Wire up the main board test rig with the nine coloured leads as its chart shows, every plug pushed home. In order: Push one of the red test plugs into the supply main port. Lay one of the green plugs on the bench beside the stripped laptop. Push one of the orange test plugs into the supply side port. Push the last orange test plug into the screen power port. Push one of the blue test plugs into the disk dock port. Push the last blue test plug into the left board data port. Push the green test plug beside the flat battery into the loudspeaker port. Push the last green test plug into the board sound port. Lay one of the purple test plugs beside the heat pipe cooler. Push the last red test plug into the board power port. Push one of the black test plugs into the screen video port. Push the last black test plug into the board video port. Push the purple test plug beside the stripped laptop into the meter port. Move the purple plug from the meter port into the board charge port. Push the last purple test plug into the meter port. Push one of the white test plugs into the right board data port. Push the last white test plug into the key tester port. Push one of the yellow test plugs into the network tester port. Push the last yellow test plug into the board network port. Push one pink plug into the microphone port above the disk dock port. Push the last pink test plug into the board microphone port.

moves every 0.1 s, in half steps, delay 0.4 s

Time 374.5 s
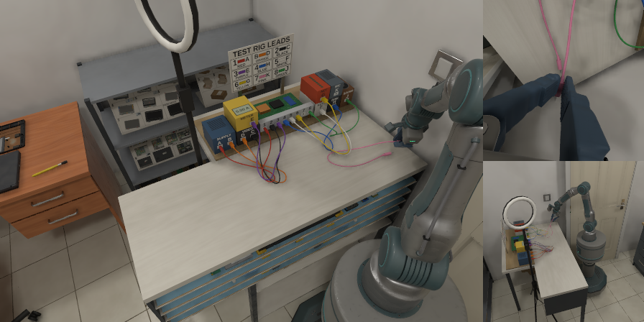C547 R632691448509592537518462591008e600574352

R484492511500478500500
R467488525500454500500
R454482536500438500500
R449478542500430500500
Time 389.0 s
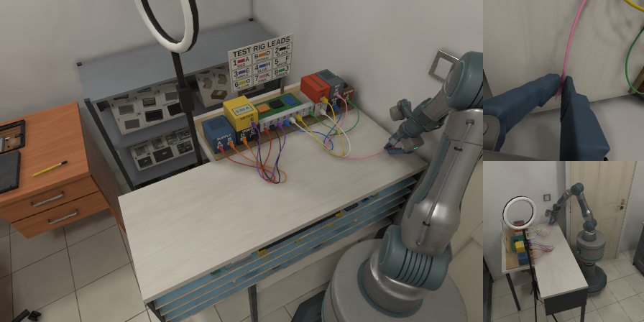C547 R630705455492592537475462589008e608580367

R477482491500486500500
R451464485500470500500
R433452480500460500500
R425450483500454500500
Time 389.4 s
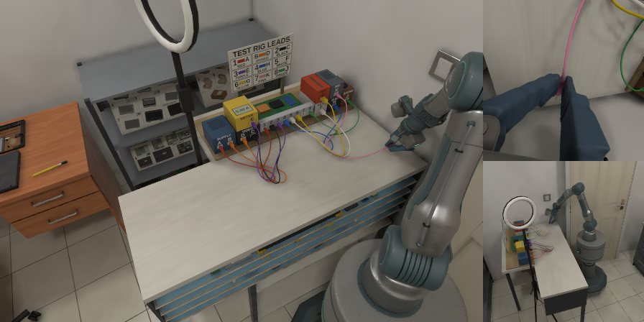C547 R630704455492592537475462589008e608579366

R423450490498450501500
R419450495498446501500
R418452501499442503500
R417456506499440503500
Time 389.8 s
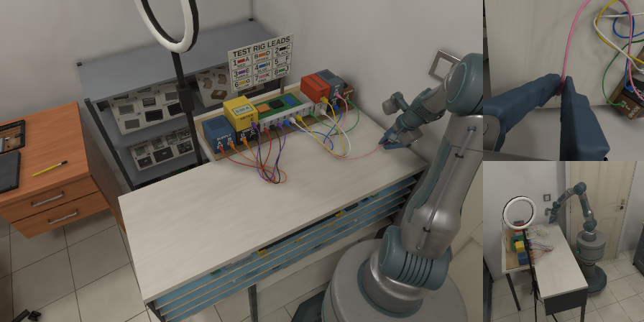C547 R618695452483593534452462579008e603577359

R417460513499438503500
R417464521499436503500
R420470528499436503500
R422478539499436503500
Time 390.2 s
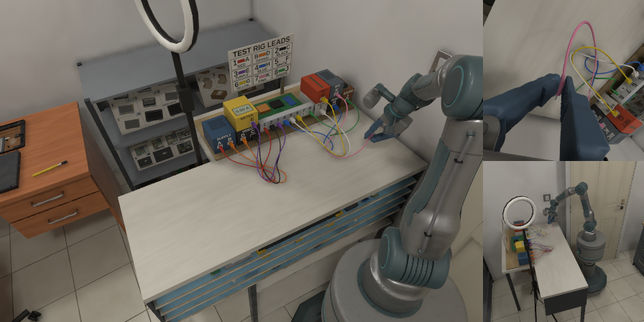C547 R601686452471593524425463554008e599576358

R429488549499436503500
R436498559501440502500
R442506564500444500500
R446510566501448497500
